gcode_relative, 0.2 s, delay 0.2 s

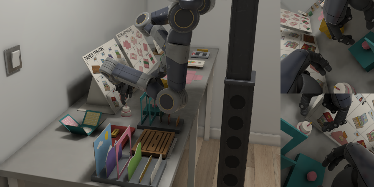R 255 -83 85, -10 -16 -98, 99 -15 -7, 38, tips 15 20 124, 24 73 126, 6 74 126, -10 40 66, -21 39 60. L 371 -10 83, 0 -17 -98, 0 98 -17, 48, tips 15 -15 124, 24 -78 125, 6 -78 125, -10 -40 66, -21 -39 60. Base. Camera -156 1465 683, 28 -90 -35, -95 -30 0

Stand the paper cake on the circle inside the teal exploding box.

T1 G91 G1 X0.2 Y-0.5 Z-15.1 A0.0 B0.0 C0.0 S38.3
T2 G91 G1 X-0.6 Y0.7 Z-14.9
